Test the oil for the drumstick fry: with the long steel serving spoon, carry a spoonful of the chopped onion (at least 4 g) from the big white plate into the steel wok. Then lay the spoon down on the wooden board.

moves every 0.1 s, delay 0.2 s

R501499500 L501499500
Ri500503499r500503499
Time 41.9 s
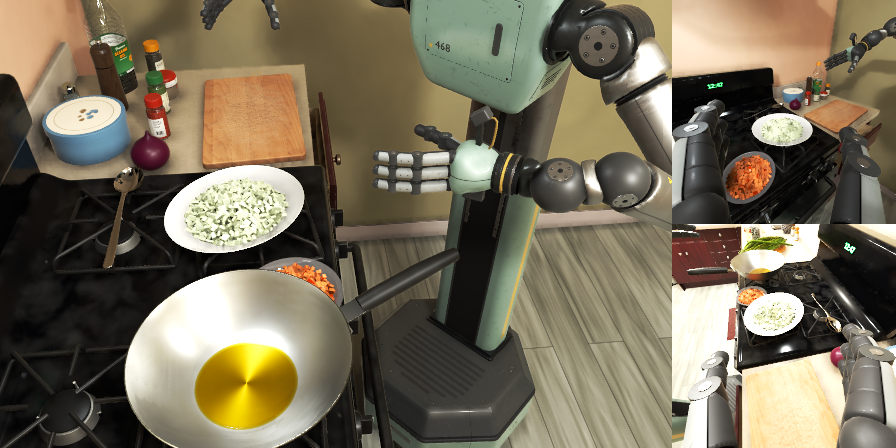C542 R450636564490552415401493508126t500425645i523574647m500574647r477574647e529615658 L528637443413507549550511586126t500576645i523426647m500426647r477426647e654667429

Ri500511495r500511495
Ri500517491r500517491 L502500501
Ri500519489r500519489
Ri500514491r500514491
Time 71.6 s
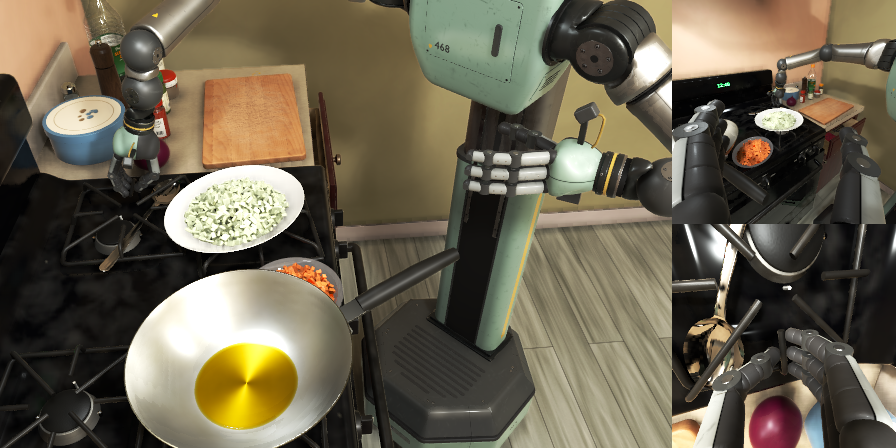C542 R390702506470595496405469489005t500487646i523510648m500510648r477510648e445612572 L559629431413507549550510586126t500576645i523426647m500426647r477426647e672663441

Rt500520489i500489495m500489495r500489495
Rt500520489i500488495m500488495r500488495
hold
Rt500519490
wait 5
R501495499502500501500
R501492497504500501500
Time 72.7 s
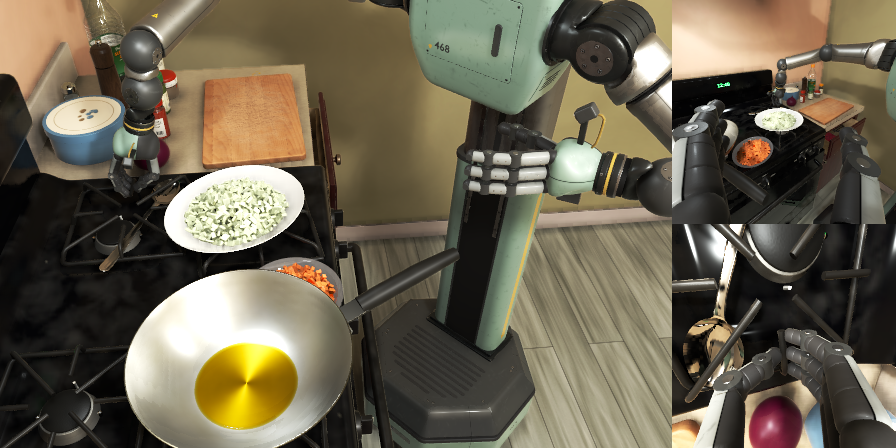C542 R390702506470595496405470489002t500489644i523509647m500509647r477509647e445612572 L559629431413507549550510586126t500576645i523426647m500426647r477426647e672663441

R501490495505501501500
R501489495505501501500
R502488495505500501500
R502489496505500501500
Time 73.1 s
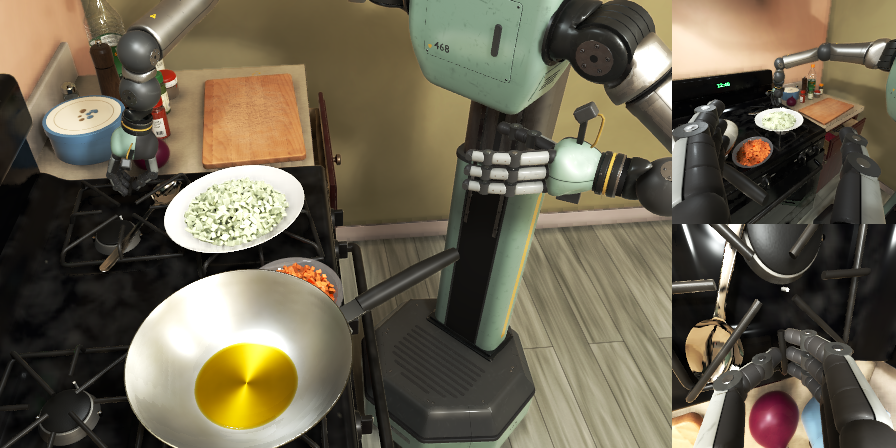C542 R390700505469595501406469488002t500489644i523509647m500509647r477509647e445611568 L558629431413507549550510586126t500576645i523426647m500426647r477426647e672663441

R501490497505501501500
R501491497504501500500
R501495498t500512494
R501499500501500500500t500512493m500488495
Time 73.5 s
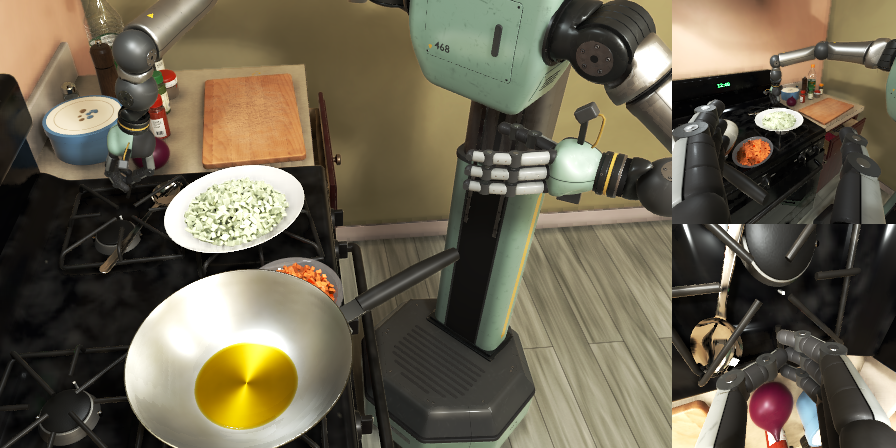C542 R390696503468594508406469486000t500496641i523500643m500508646r477500643e446609561 L559629431413507549550510586126t500576645i523426647m500426647r477426647e672663441

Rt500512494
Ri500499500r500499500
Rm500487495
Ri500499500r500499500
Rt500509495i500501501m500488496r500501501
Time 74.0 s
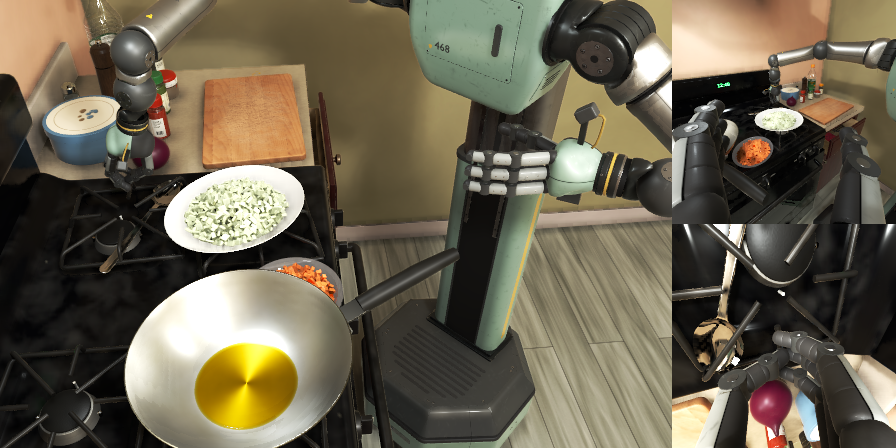C542 R391695502468594510406470486000t500498641i523497642m500509647r477497642e446609558 L559629431413507549550510586126t500576645i523426647m500426647r477426647e672663441

Rt500498499i500510503m500498498r500510503
Rt500485502i500519504m500507499r500519504
Rt500481503i500520504m500511500r500520504
Ri500515502m500510501
hold
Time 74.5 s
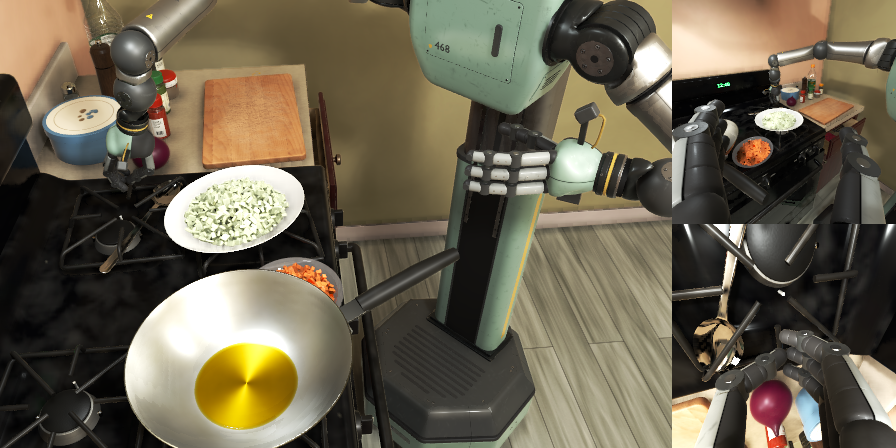C542 R391695502468594510406470486002t500492642i523508645m500512646r477508645e446609558 L559629431413507549550510586126t500576645i523426647m500426647r477426647e672663441

Rm500502500r500503500
hold
Rt500500501m500499500
hold
R500500502499500499500t500501500
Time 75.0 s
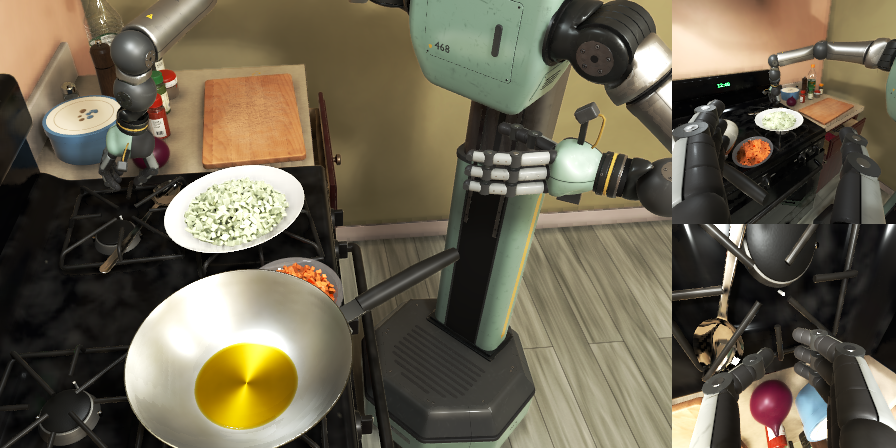C542 R391695502468594510406470486023t500479645i523519647m500519647r477519647e446609558 L559629431413507549550510586126t500576645i523426647m500426647r477426647e672663441

R500503503496499498500
R500505505494499496500
R500507507492498495500
R499507505492498495500
R499507505494499496500
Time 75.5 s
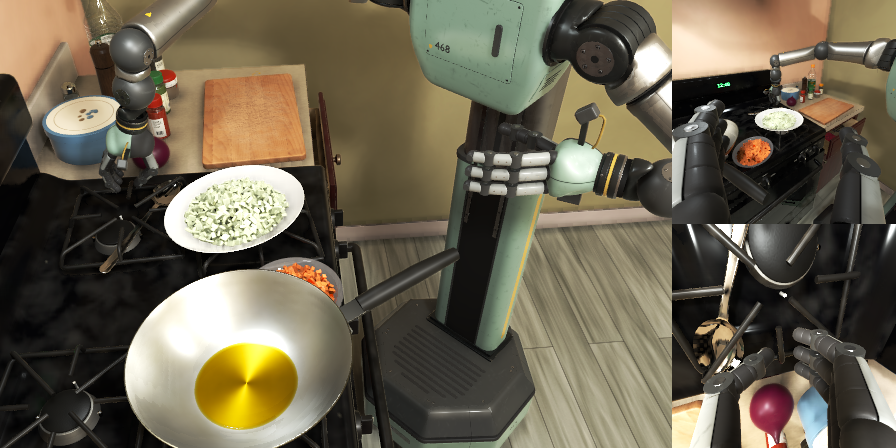C542 R391697503471596505405472486022t500480645i523519647m500519647r477519647e446610562 L559629431413507549550510586126t500576645i523426647m500426647r477426647e672663441

R499506503496499498500
R500506501498500499500
R500507500
R499507500500500500500
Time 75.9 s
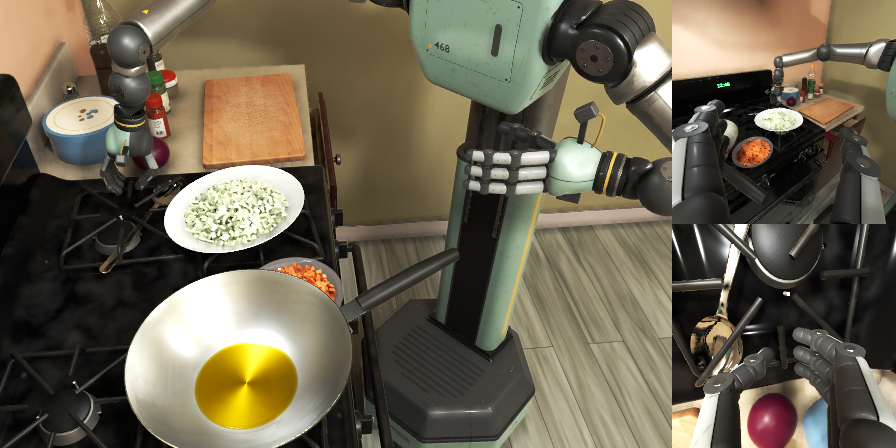C542 R390700504477597496404476486021t500480645i523519647m500519647r477519647e445612568 L559629431413507549550510586126t500576645i523426647m500426647r477426647e672663441

R499507501
R499506501
R499504501
hold
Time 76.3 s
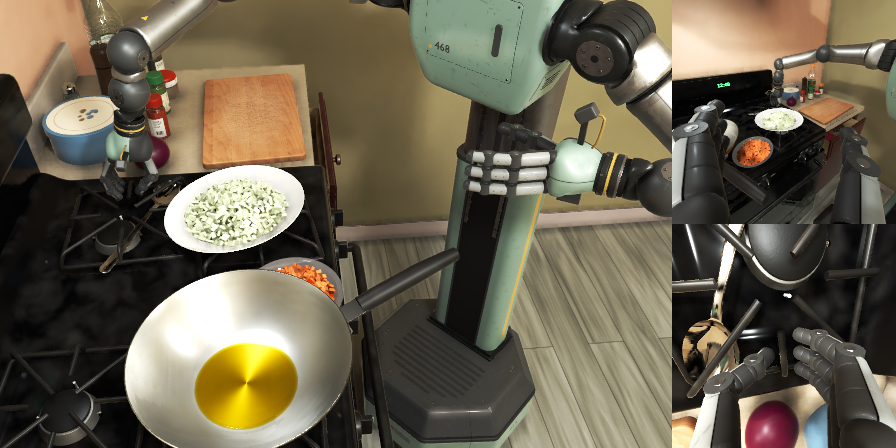C542 R389703504477597496404477486021t500480645i523519647m500519647r477519647e445614567 L559629431413507549550510586126t500576645i523426647m500426647r477426647e672663440

R501500501
hold
hold
Rt500503500i500496500m500496500r500497500
Rt500505500i500495500m500494500r500495500
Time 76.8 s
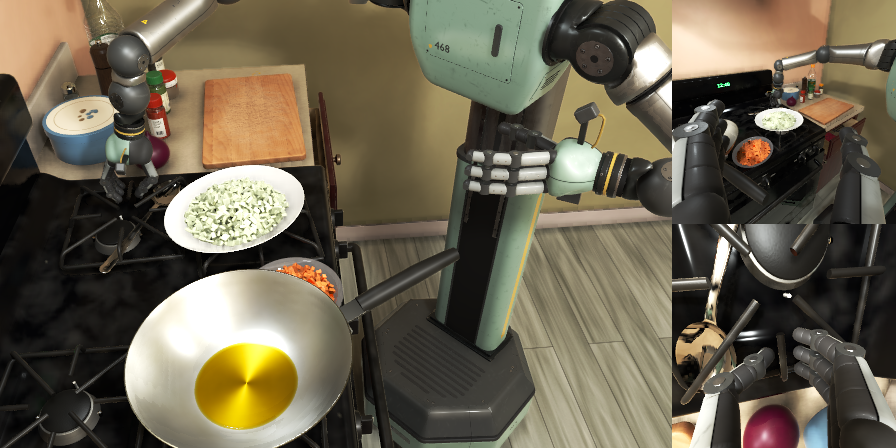C542 R389705504477597496404477487021t500480645i523519647m500519647r477519647e445614566 L559629431413507549550510586126t500576645i523426647m500426647r477426647e672663441

Ri500495500
Rt500504500i500495500m500494500r500495500
Rt500504500i500495500m500494500r500495500
Rt500504500i500495500m500494500r500495500
Rt500504500i500495500m500494500r500495500
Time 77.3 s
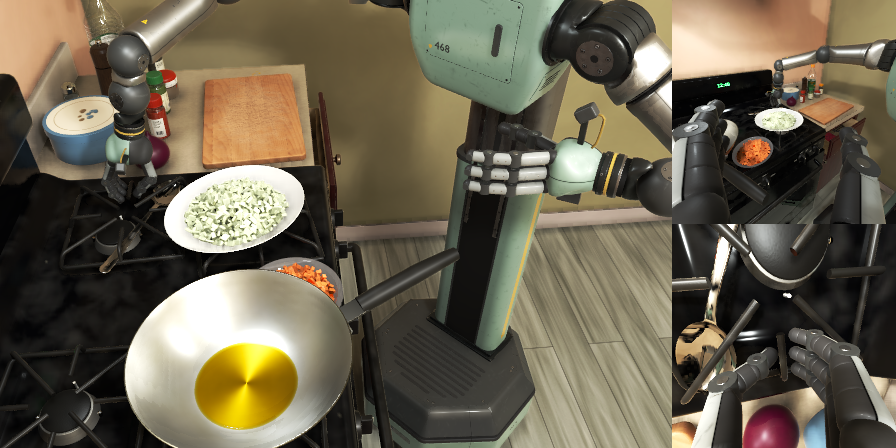C542 R389705504477597496404477487011t500484645i523514647m500513647r477514647e445614566 L559629431413507549550510586126t500576645i523426647m500426647r477426647e672663441

Rt500504500i500495500m500495500r500495500
Rt500505500i500495500r500495500
Rt500502499i500499499m500498499r500499499
Rt500513494i500494497m500493496r500494497
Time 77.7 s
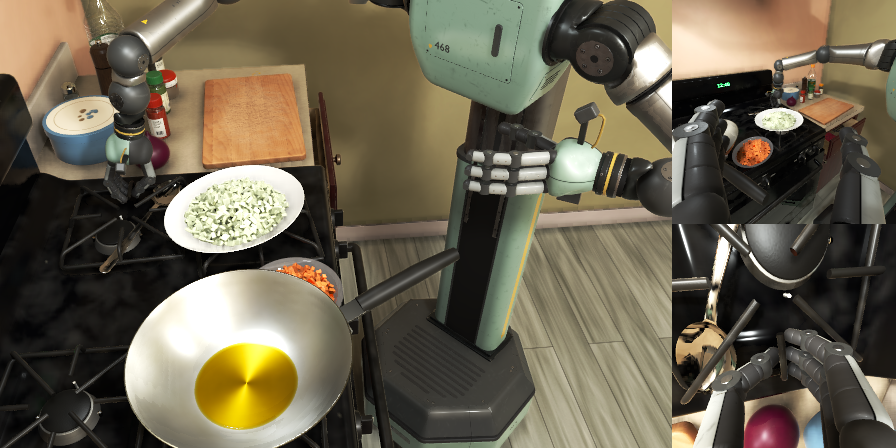C542 R389705504477597496404477487001t500488645i523509647m500506647r477509647e445614566 L559629431413507549550510586126t500576645i523426647m500426647r477426647e672663441

Rt500523487i500489494m500487493r500489494
Rt500527483i500486493m500484492r500486493
hold
Rt500522486i500487494m500485492r500488494
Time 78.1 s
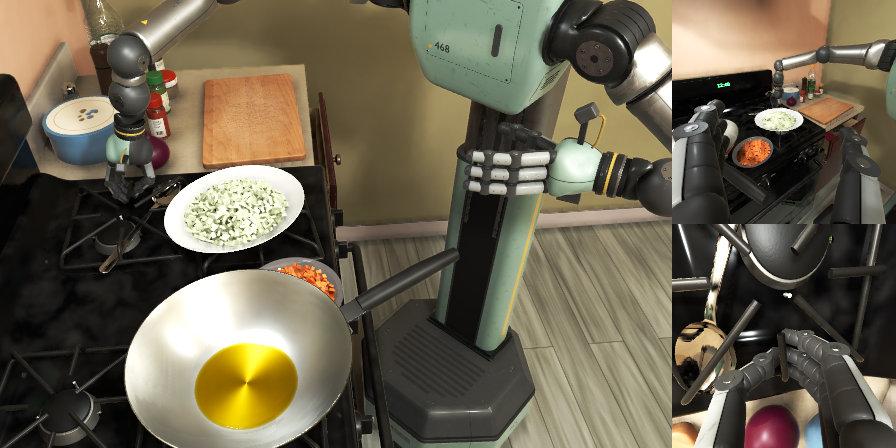C542 R389705504477597496404477487000t500492644i523505645m500504646r477505645e445614566 L559629431413507549550510586126t500576645i523426647m500426647r477426647e672663441

Rt500521487m500484492
Rr500489495
hold
hold
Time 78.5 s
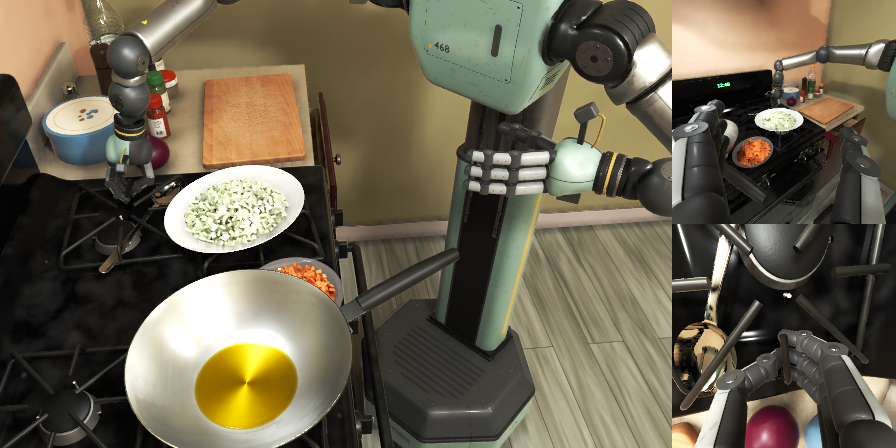C542 R389705504477597496404477487000t500495642i523503644m500505646r477503644e445614566 L559629431413507549550510586126t500576645i523426647m500426647r477426647e672663441

R502496500501500500500
R502494500502500500500
R501493500503500500500
R501492500503500501500
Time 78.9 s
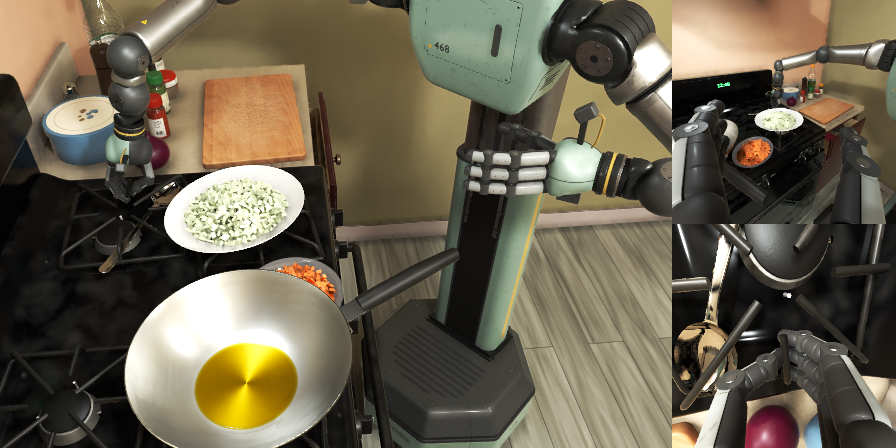C542 R389705504477597496404477486000t500495642i523503644m500506647r477503644e445614566 L558629431413507549550510586126t500576645i523426647m500426647r477426647e672663441

R501490499504500501500
R502488499505500500500r500489495
R502488499505500500500e503491482
R502489499504500501500t500521488
